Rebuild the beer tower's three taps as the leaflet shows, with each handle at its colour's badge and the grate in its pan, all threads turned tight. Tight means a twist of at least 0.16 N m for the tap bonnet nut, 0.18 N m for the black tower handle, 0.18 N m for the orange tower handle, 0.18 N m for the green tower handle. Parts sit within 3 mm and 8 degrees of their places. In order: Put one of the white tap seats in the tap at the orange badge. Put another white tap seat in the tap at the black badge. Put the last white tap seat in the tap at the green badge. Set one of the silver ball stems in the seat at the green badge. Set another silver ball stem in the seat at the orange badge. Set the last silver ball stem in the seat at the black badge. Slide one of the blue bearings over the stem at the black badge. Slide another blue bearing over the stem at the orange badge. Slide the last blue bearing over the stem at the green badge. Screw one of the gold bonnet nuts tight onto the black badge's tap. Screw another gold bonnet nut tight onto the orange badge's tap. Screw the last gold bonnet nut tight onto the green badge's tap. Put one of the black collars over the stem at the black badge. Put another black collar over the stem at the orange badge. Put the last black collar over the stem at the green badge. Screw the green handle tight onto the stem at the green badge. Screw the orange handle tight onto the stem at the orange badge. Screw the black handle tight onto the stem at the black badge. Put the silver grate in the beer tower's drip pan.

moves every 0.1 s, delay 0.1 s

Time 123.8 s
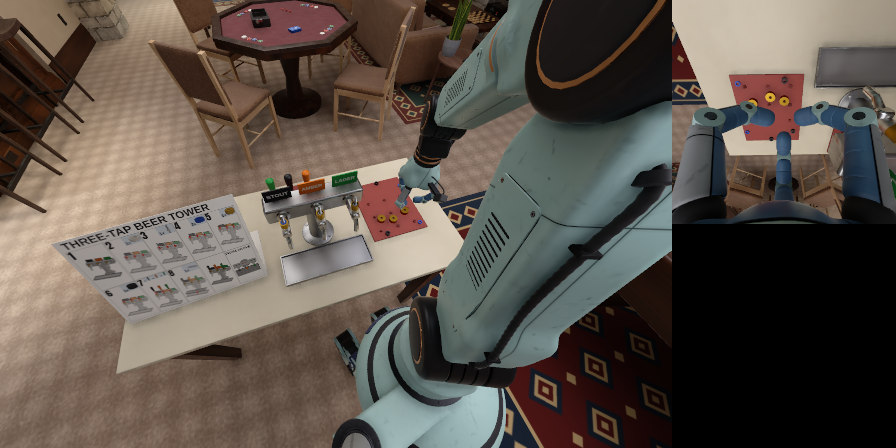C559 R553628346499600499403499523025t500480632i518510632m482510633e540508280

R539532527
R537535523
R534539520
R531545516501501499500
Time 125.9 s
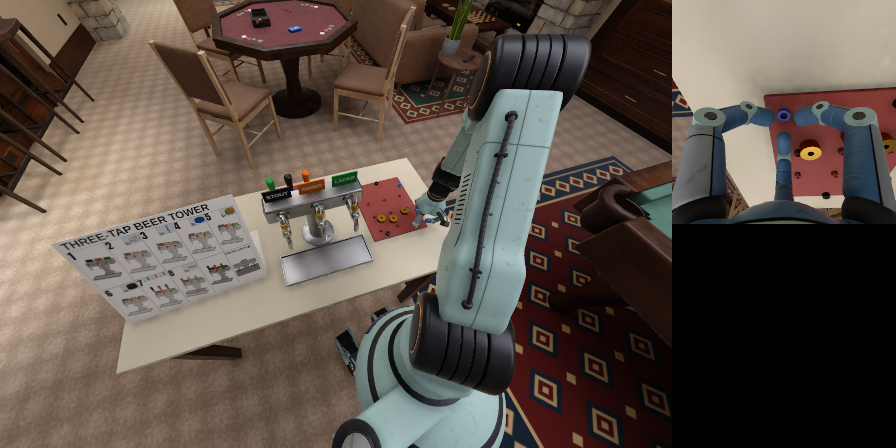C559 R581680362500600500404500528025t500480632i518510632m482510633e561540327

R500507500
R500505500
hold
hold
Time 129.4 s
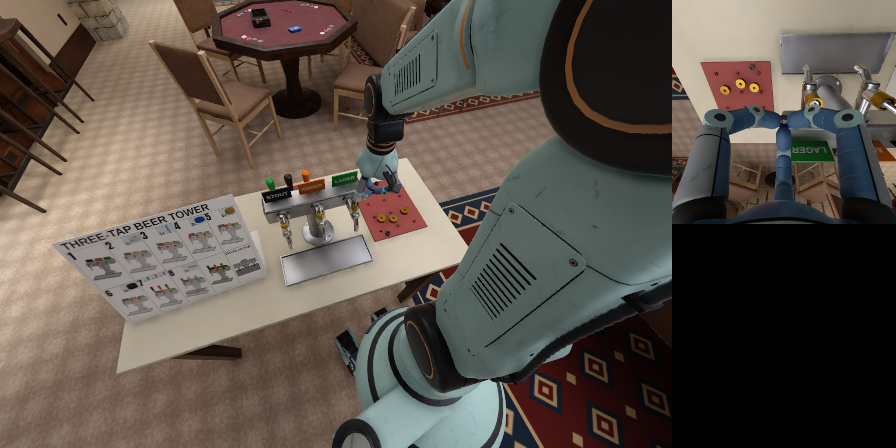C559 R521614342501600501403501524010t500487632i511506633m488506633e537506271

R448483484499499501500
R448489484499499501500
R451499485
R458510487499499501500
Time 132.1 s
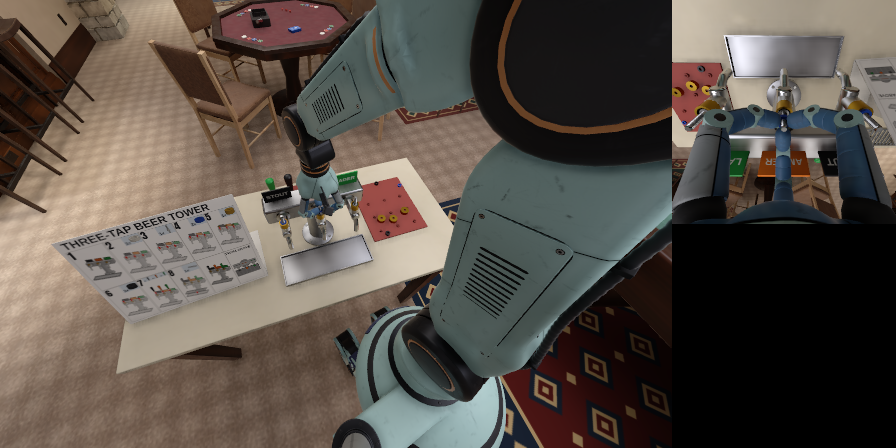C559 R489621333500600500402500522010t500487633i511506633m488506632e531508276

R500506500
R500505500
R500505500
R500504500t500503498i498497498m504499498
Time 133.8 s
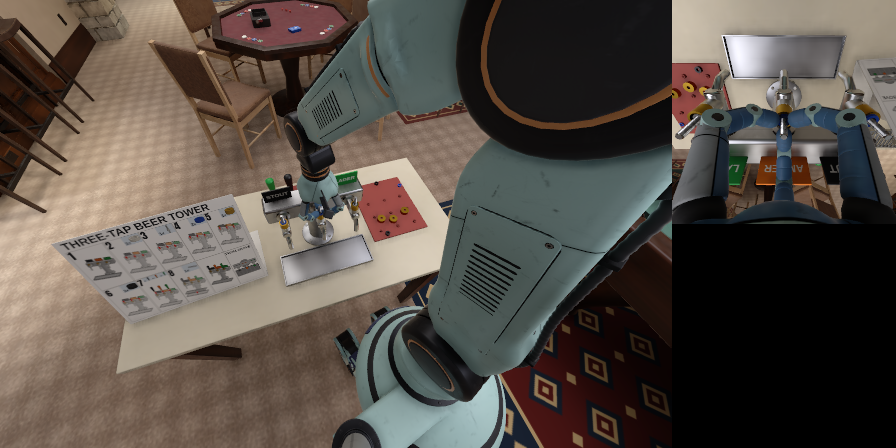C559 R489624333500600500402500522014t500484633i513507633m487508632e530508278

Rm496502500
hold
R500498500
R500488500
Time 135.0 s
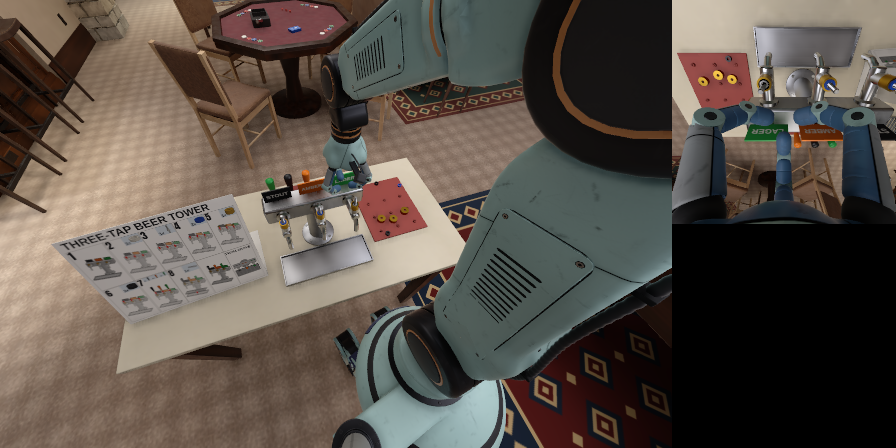C559 R507609344499600500402499522025t500479633i518510633m482510632e536506272

R550513524
R548516525
R545517527
R542519531
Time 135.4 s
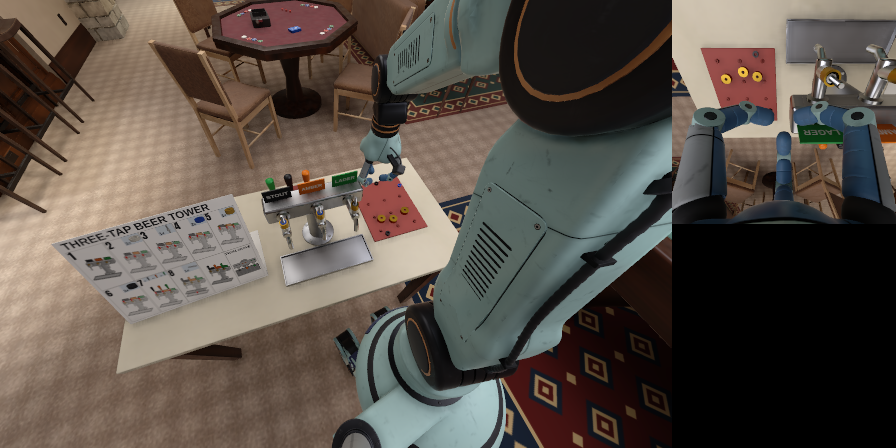C559 R528615355499600499402499522025t500479633i518510633m482510632e536508279

R539522534
R534524538
R530526541
R527527542
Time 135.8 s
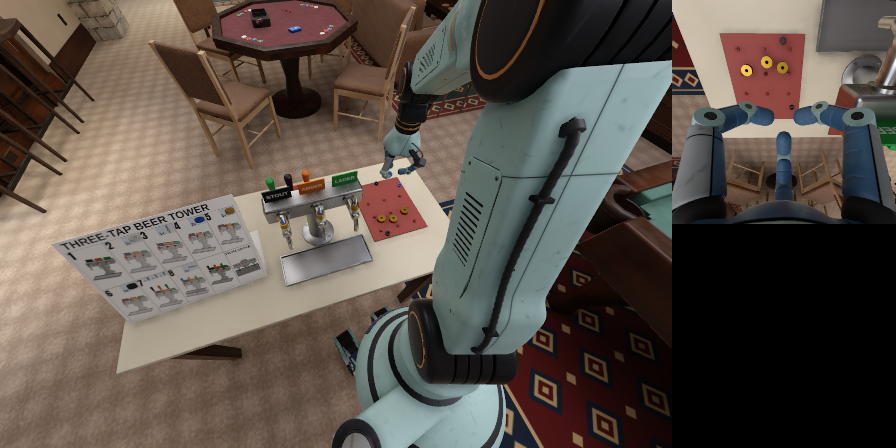C559 R544624370499600499402499522025t500479633i518510633m482510632e539513295

R524529542
R522531543
R520532542
R521535539
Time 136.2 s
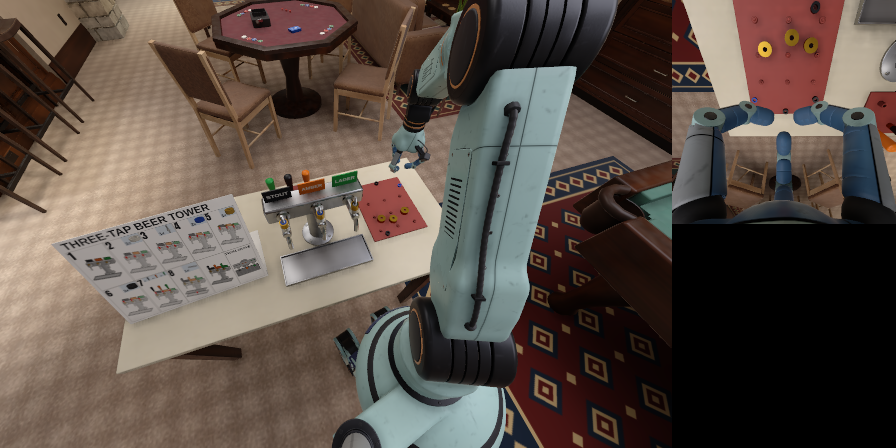C559 R554636388499600499402500522025t500479633i518510633m482510632e544525314

R521538536
R520541533
R519545529
R516548522
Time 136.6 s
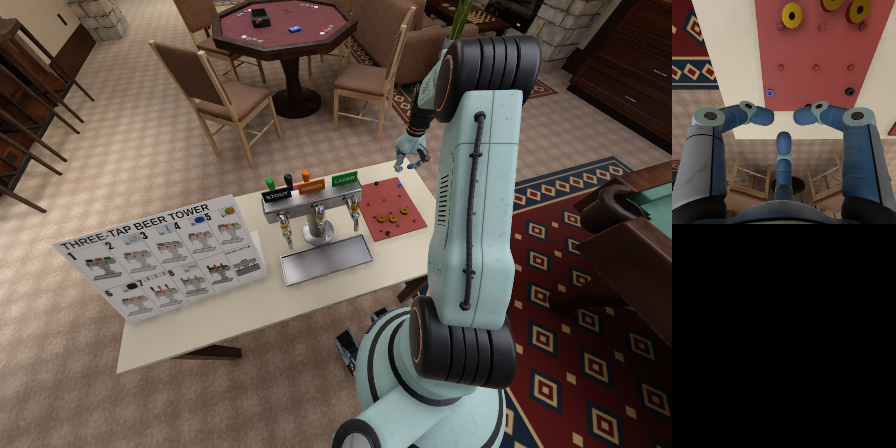C559 R563652403499600499402500522025t500479633i518510633m482510632e550542329

R513549515
R507539508
R502526503
R500514500
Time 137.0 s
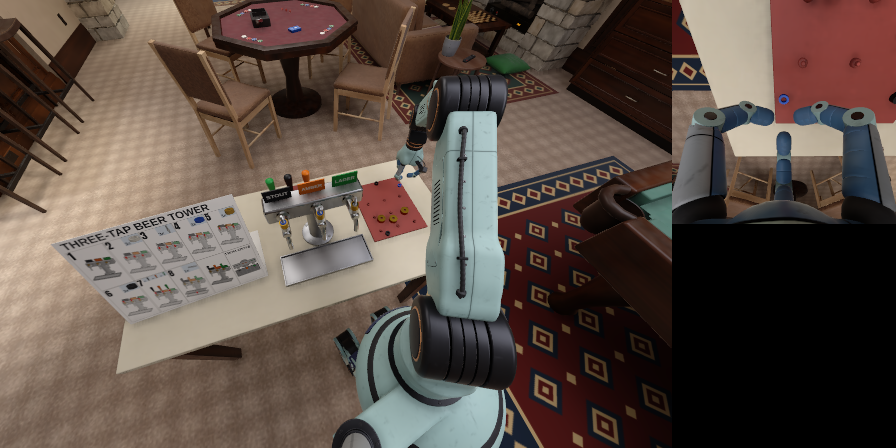C559 R568670408500600499402500522025t500479633i518510633m482510632e554557338

R500507500
hold
hold
hold
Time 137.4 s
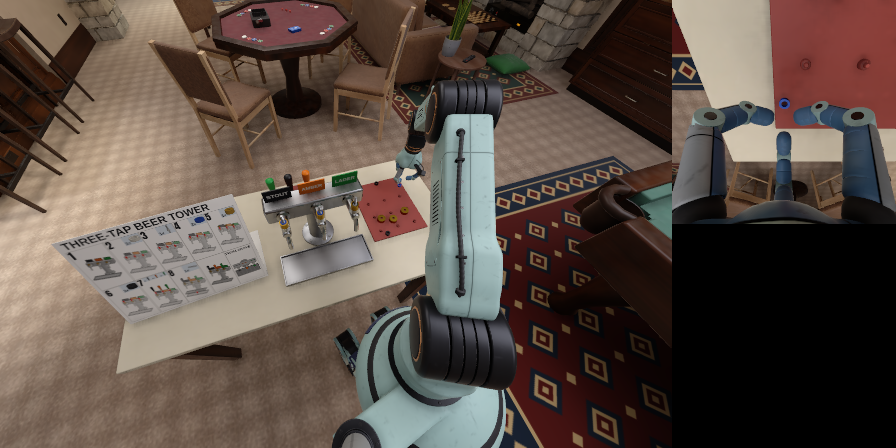C559 R568672409500600500402500522025t500479633i518510633m482510632e554559340

R499507499
R500514499
R500518499
R500518500501500500500
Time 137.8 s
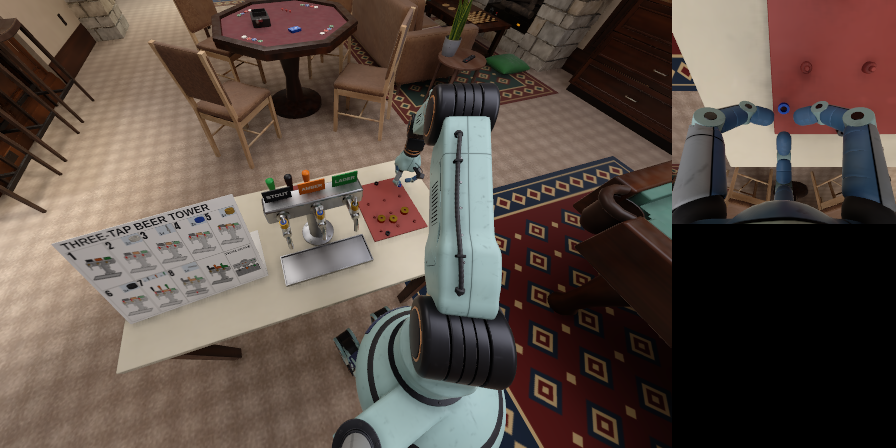C559 R568676408500600500402500522025t500479633i518510633m482510632e554561340

R500516499
R500511499
R500507500
R500505501
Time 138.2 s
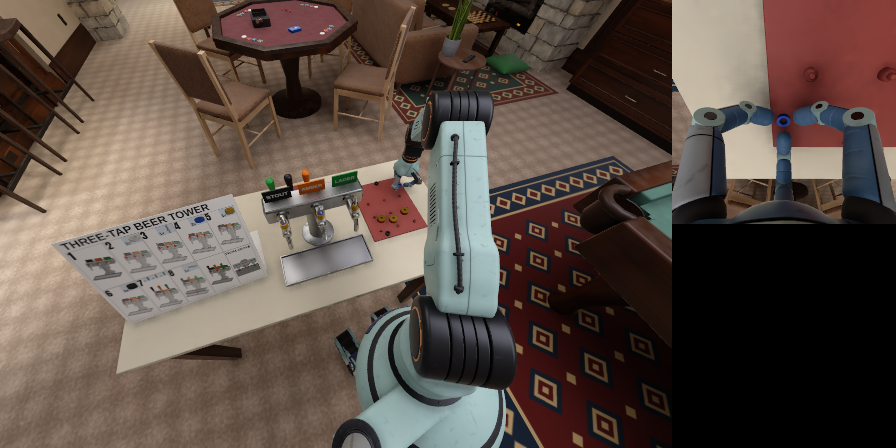C559 R568682408500600501402500522025t500479633i518510633m482510632e554565342

hold
hold
Rt500506500i495497499m504498500
hold
Rt500505500i495497500m504498500
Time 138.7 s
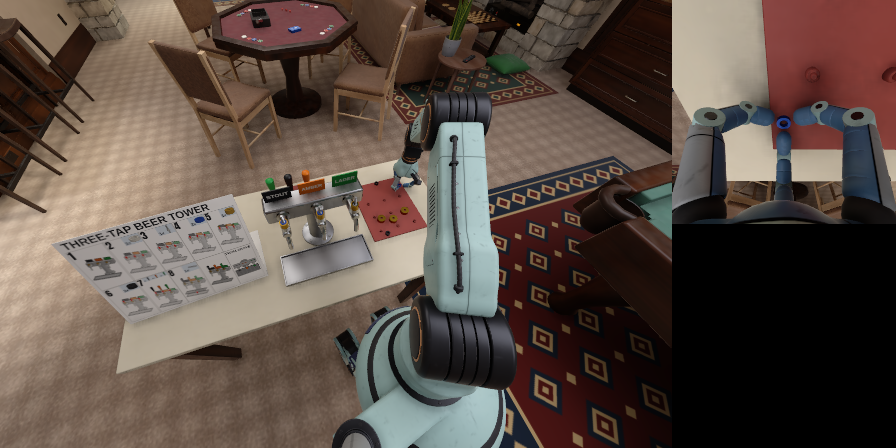C559 R568683408500600501402500522023t500481633i517510633m483510632e554566342

Rt500504500i496498500m504498500
Rt500504500i496498500m504497500
Rt500504500i495498500m504497500
Rt500500499i499499499m501499499
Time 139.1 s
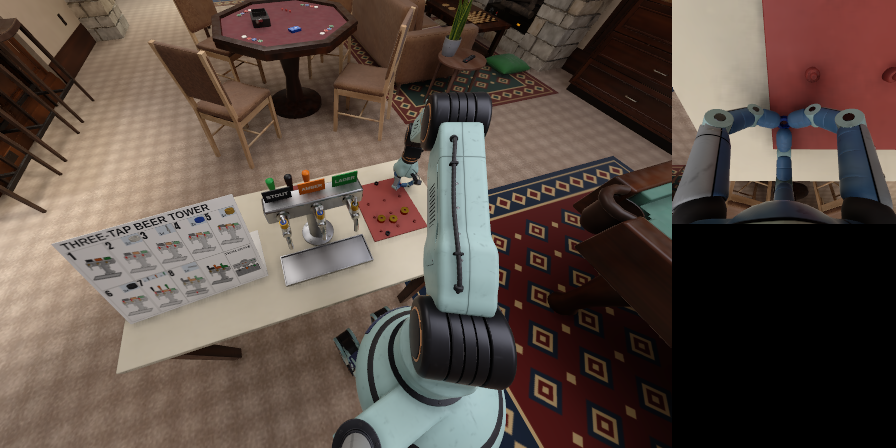C559 R568683408500600501402500522011t500487633i512506633m488507633e554566342

Rt500502497i496498496m504498496
Rt500503497i495498496m505497496
Ri496498497
hold
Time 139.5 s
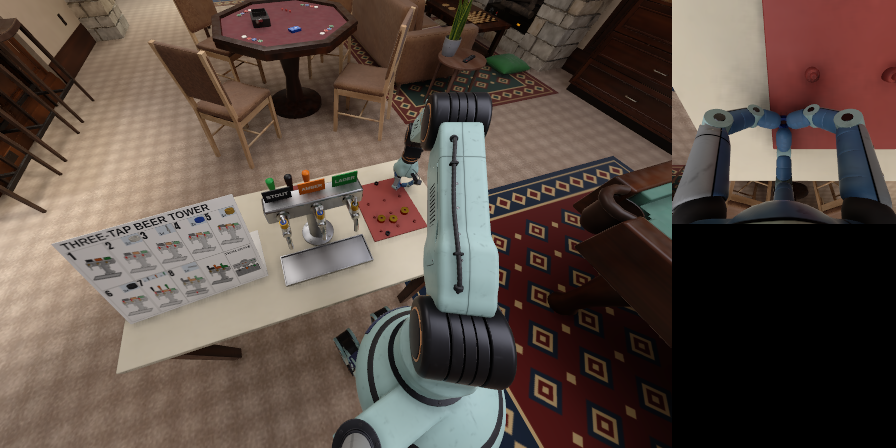C559 R568683408500600501402500522010t500487632i511506632m488507632e554565342

hold
R500494500
R500486499
R499473498
R496461496
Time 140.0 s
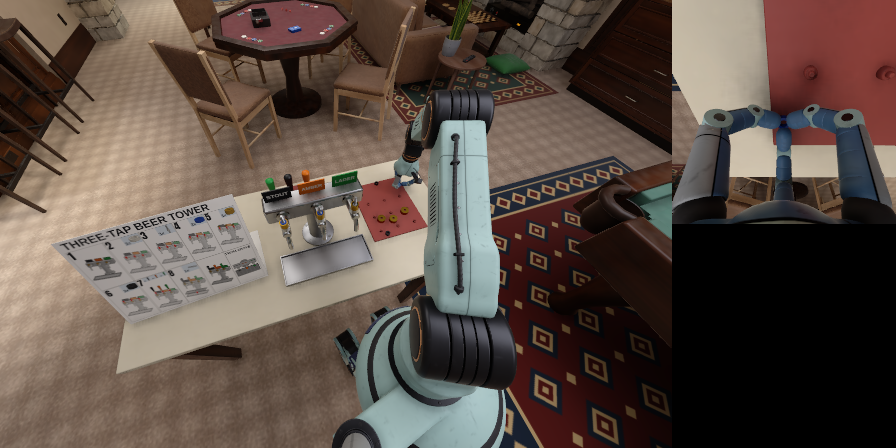C559 R568680408500600501402500522010t500487632i511506632m488507632e554563341

R491454489
R487451484
R482452478
R479455475
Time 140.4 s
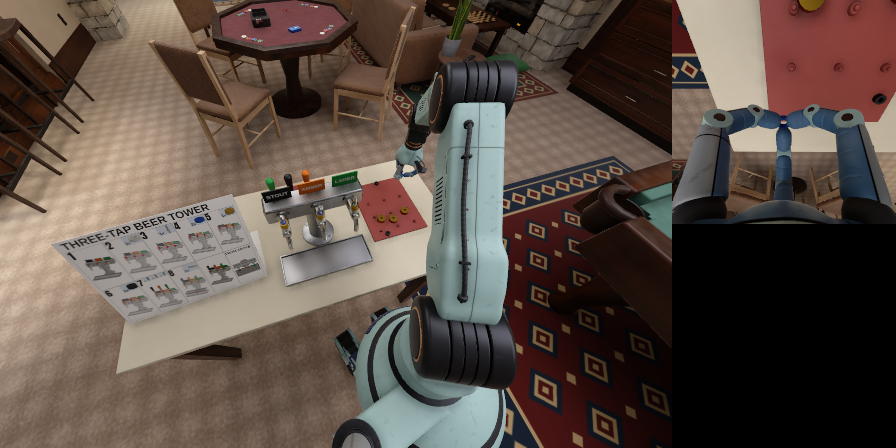C559 R565662404500600501402500522010t500487632i511506632m488507632e551548334

R477458472
R475460470
R474463468
R472466466
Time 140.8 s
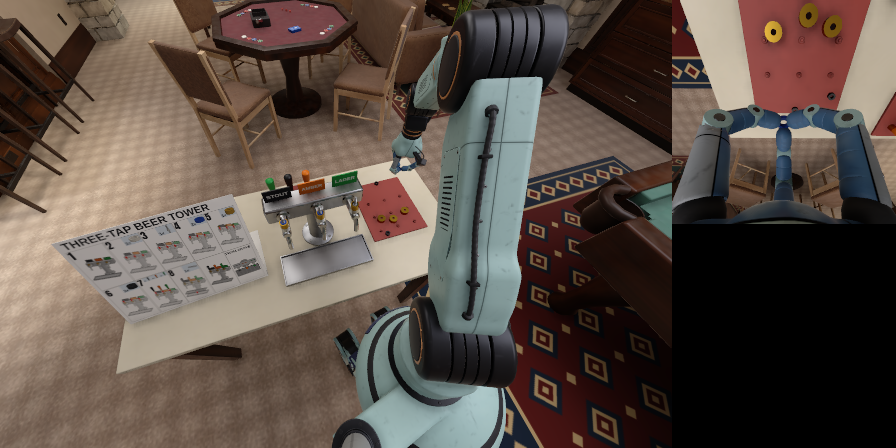C559 R555643392500600502402500522010t500487632i511506632m488507632e545531320

R471468465
R471469464
R470471463
R469472462
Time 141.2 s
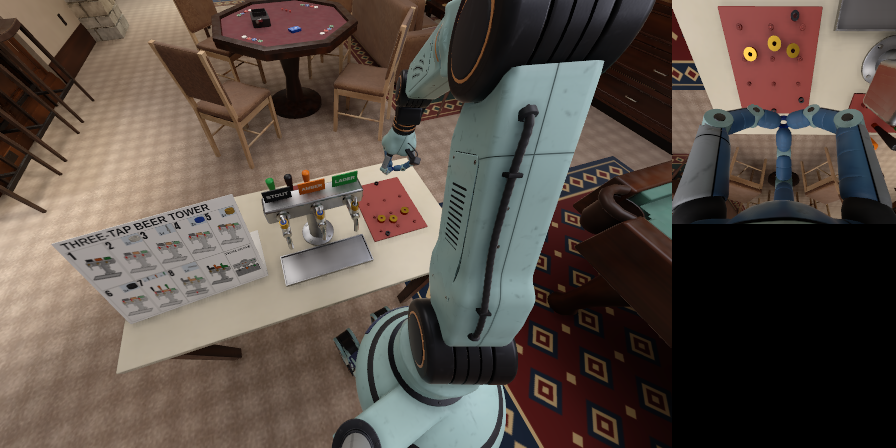C559 R543629377500600502402500522010t500487632i511506632m488507632e539518304

R468475461
R467477460
R467479460
R467482459
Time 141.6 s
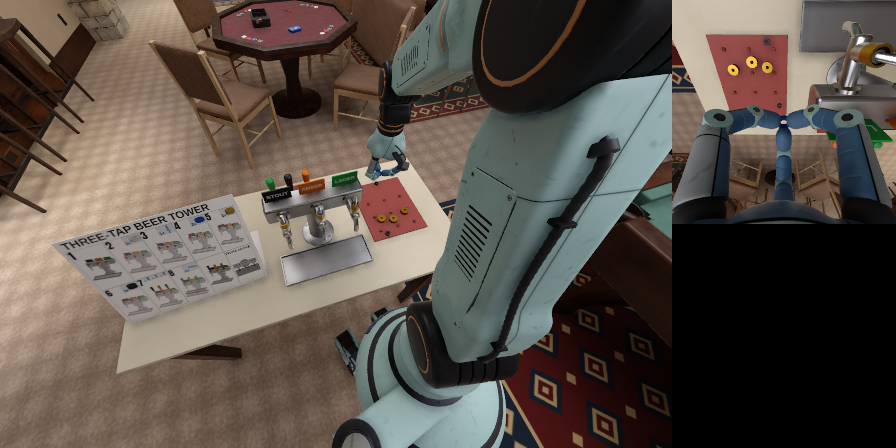C559 R529618360500600502402500522010t500487632i511506632m488507633e536510285

R468488461
R471495465
R480504476
R489510488
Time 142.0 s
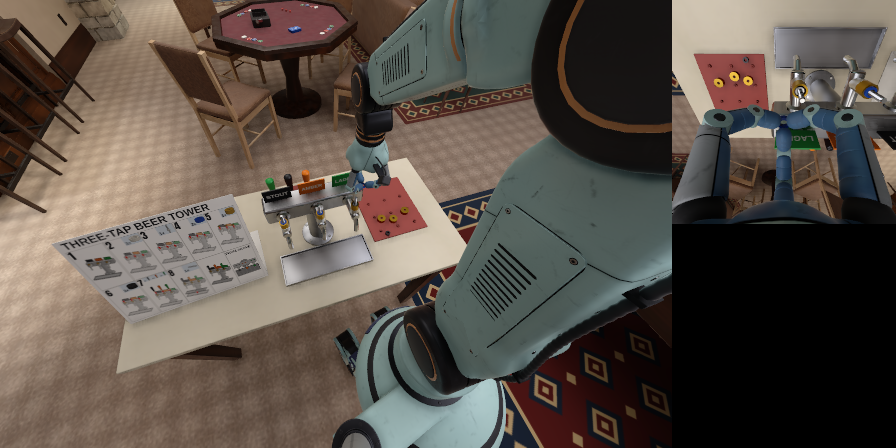C559 R516612344501600502402500522010t500487632i511506632m488507633e537506271

R495509495
hold
hold
R500501500
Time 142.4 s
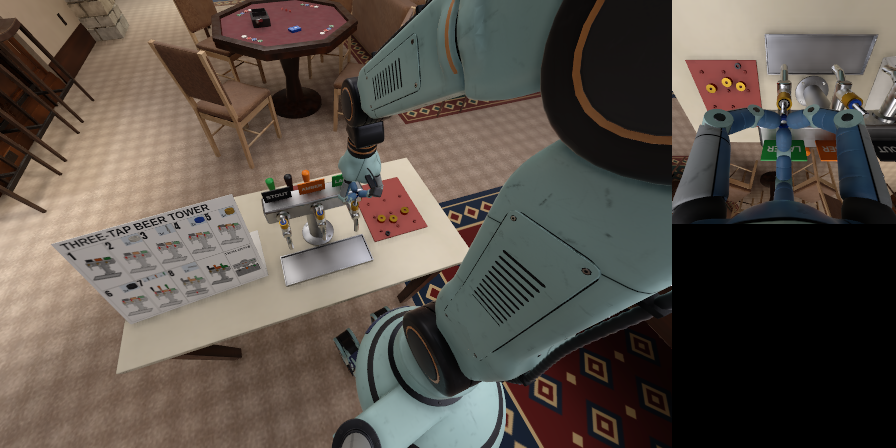C559 R513615340500600501402500522010t500487632i511506632m488507633e537506270

hold
hold
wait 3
R500501499
R500503499
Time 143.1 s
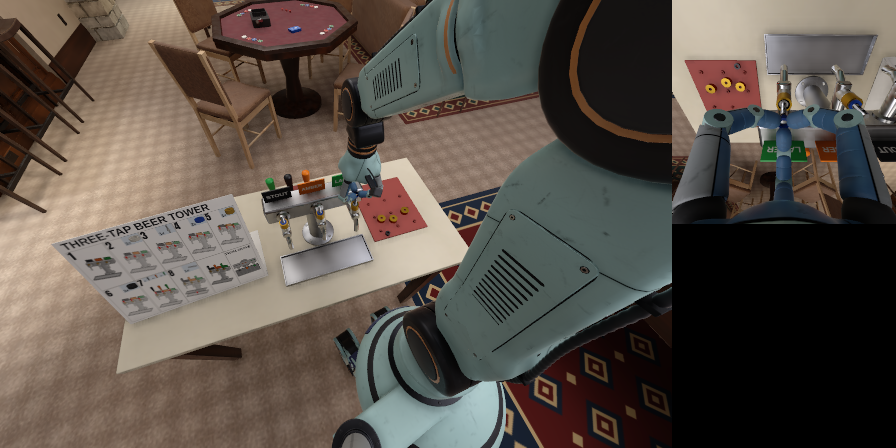C559 R513616340500600501402500522010t500487632i511506632m488507633e537506271

R500505499
R500506499
R500506499
R500505500
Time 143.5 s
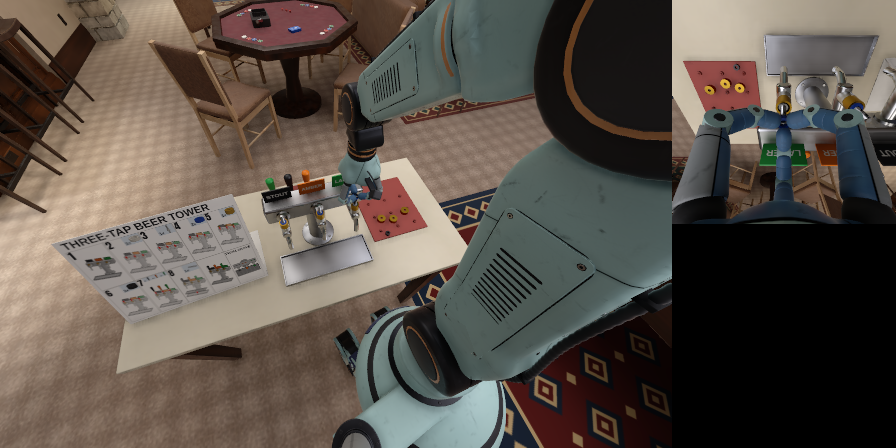C559 R513617340500600501402500522010t500487632i511506632m488507633e537506272

R500505500
R500506500
R500506500
R500505500
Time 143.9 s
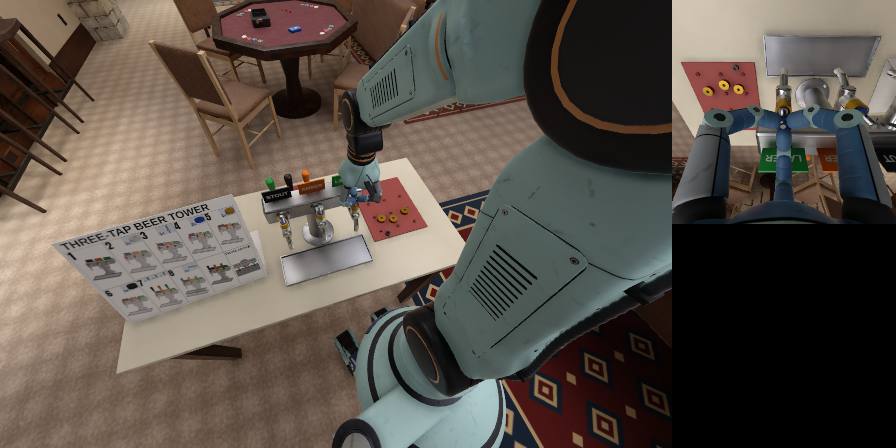C559 R513620340500600501402500522010t500487632i511506632m488507633e536506273

R500505500
R500506500
R500506500
R500505500
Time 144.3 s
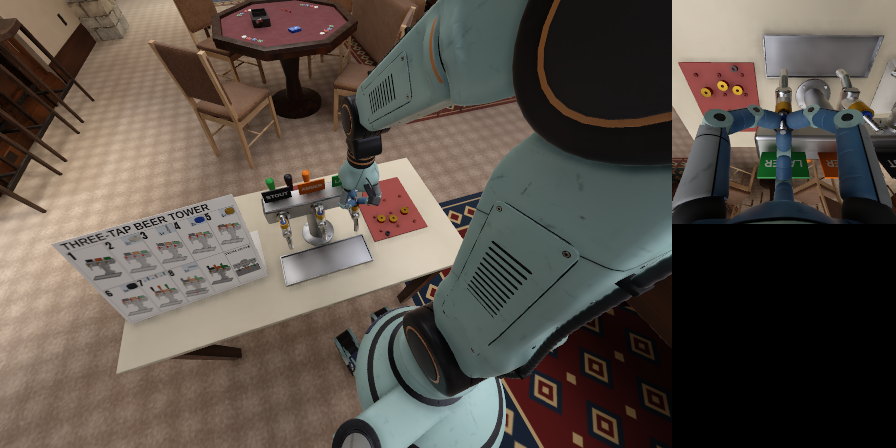C559 R513622340500600501402500522010t500487632i511506632m488507633e536507274

R500504500t500502499i497497498m505497496
R500504500
R500503500
R500503500
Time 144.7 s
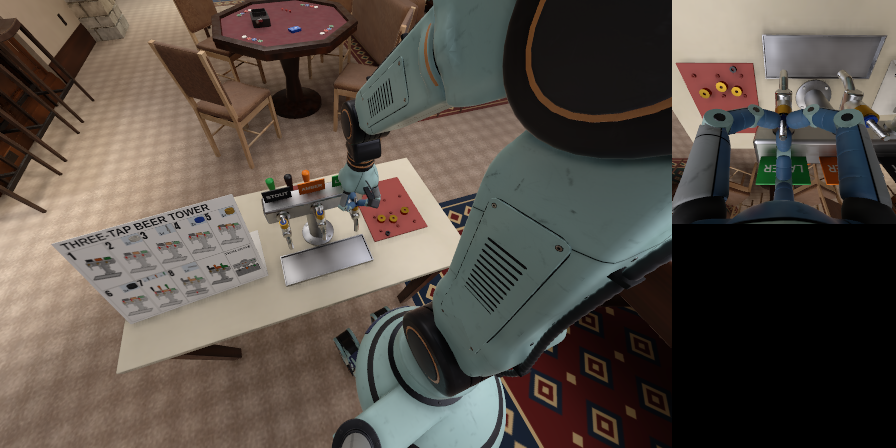C559 R513624340500600501402500522010t500487633i511505632m488507632e535507276

hold
R500500500
hold
hold
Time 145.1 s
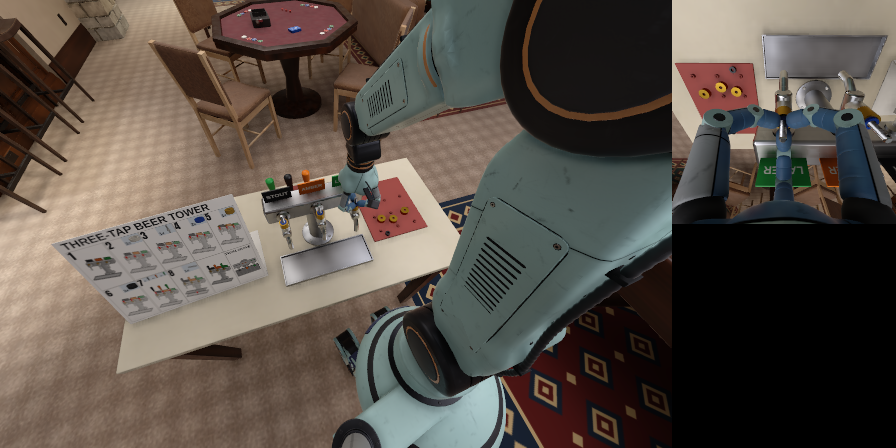C559 R513625340500600501402500522010t500487633i511505632m488507632e535507276

R500500500
hold
hold
R500499500t500502499i498499499m503498498
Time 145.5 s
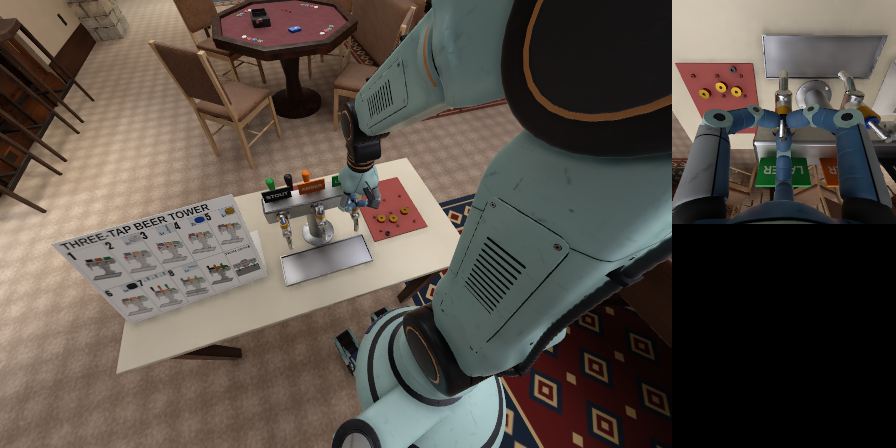C559 R513625340500600501402500522010t500487633i511505632m488506632e535507276

Rt500501500i499500500m501500500
Rt500498500i502501500m498501500
Rt500496500i504502500m496502500
Rt500493500i507504500m494503500
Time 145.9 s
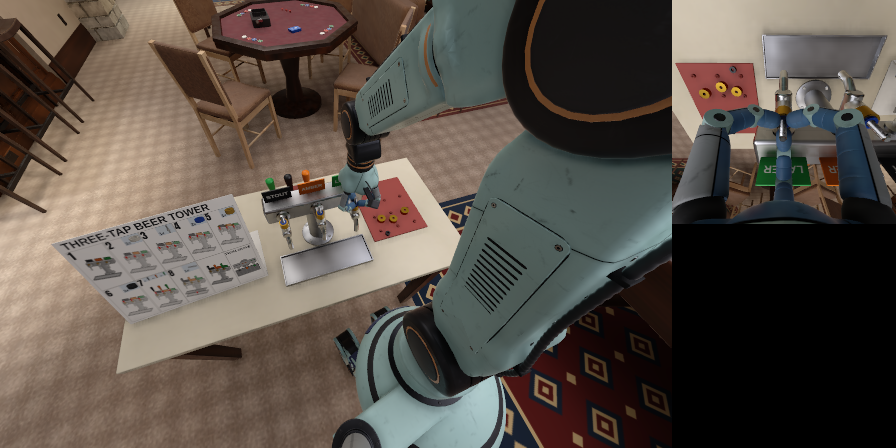C559 R513624340500600501402500522010t500487633i511505633m488507632e535507276

Ri505504500
hold
R500499500t500496500i503503500m497502500
R500491500t500491500i507505500m493505500
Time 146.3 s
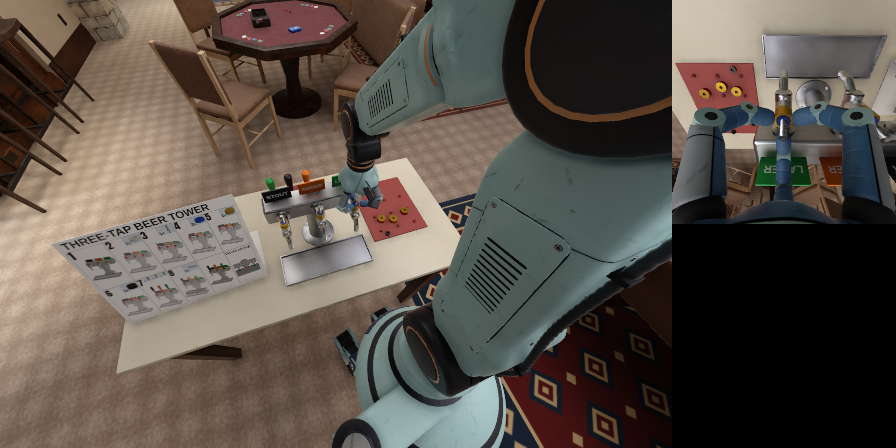C559 R513624340500600501402500522024t500480633i517509632m483509632e535507276

R500481501i507504500
R502473501499499500500t500495500
R506471503
R514481509500498500500
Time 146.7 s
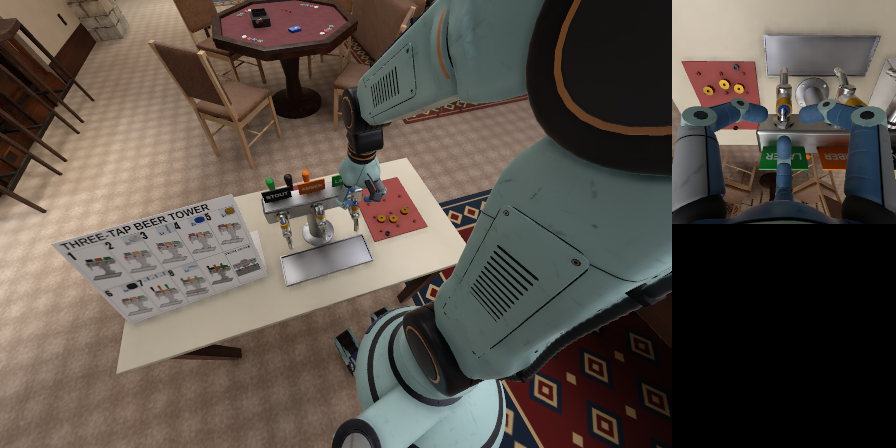C559 R513617340500600500402500521040t500472633i524514632m476514632e537506272

R523495515500498499500
R530511520500497499500
R534522522500495500500
R536529522500494500500
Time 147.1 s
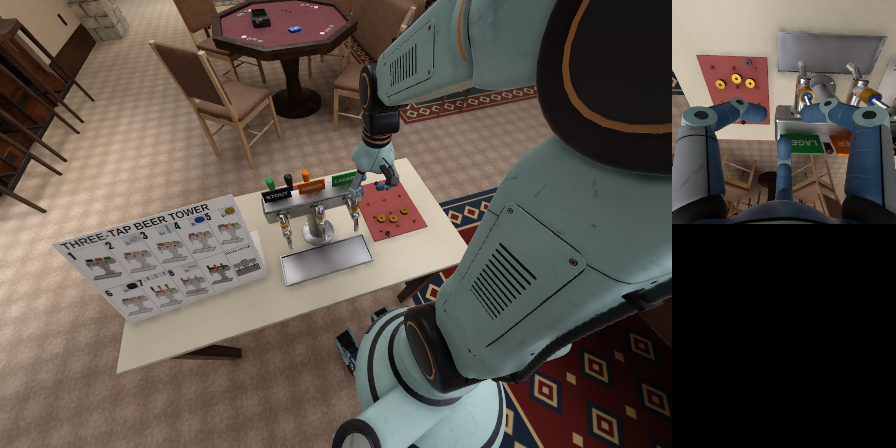C559 R522614346500600500402500518041t500471633i525514633m476514632e537506273

R535533522500494499500
R534535521501494499500
R532535520501494499500
R531536520501494499500
